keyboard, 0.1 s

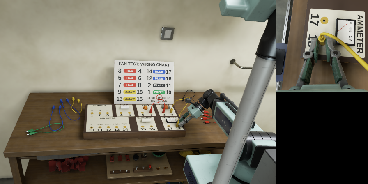R 321 814 1133, -67 72 -18, -26 0 97, 14. Base. Camera 884, 4 49 87, 100 -9 0

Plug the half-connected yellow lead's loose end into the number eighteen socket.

> z13
